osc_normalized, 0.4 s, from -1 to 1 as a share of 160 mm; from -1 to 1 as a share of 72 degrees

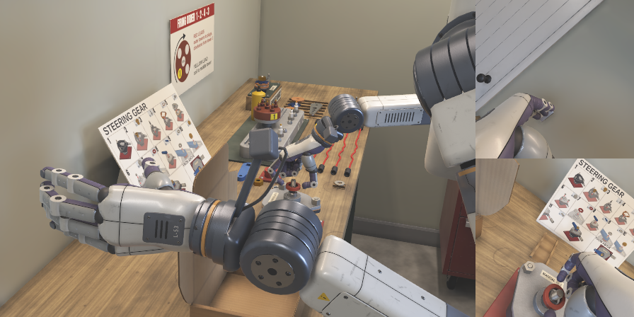R 483 -243 125, -2 8 -100, 97 25 0, 27, tips 16 17 107, 17 75 108, 6 44 66, -10 42 58, -22 41 53. L 400 467 458, 91 -40 3, -40 -91 -9, 96, tips 15 12 123, 21 -106 124, 4 -106 125, -13 -107 122, -28 -104 102. Base. Camera -19 886 725, 46 -79 -39, -86 -51 2

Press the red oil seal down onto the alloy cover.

[-0.001, 0.000, 0.068, 0.000, 0.000, 0.000, 0.38, 0.000, 0.000, 0.000, -0.002, -0.007, 0.006, 0.000, 0.000, 0.033, -0.003, -0.007, 0.031, 0.006, -0.010, 0.023, 0.000, 0.000, 0.000, 0.000, 0.000, 0.000, -1.00, 0.000, 0.000, 0.000, 0.000, 0.000, 0.000, 0.000, 0.000, 0.000, 0.000, 0.000, 0.000, 0.000, 0.000, 0.000, 0.000, 0.000, 0.000]
